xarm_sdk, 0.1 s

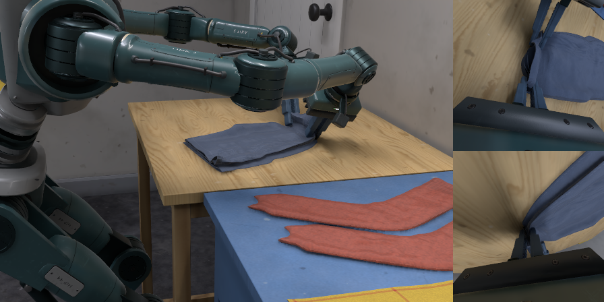R 560 -98 818, -14 55 -82, -98 3 19, 8. L 547 -5 818, -7 -57 -82, -97 -16 19, 9. Base. Camera 13 -1221 1212, 28 90 -34, 96 -29 2
right.set_servo_cartesian([560.4, -97.6, 818.0, 166.7, 32.5, -99.1])
right.set_gripper_position(63)
left.set_servo_cartesian([547.4, -5.5, 818.2, 166.9, -32.5, -73.3])
left.set_gripper_position(69)
base.move(0.0, 0.0, 0.0)

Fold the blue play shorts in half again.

right.set_servo_cartesian([559.3, -97.6, 818.1, 167.4, 32.1, -98.8])
right.set_gripper_position(43)
left.set_servo_cartesian([546.4, -5.6, 819.3, 167.0, -32.0, -73.4])
left.set_gripper_position(47)
base.move(0.0, -0.1, 0.0)
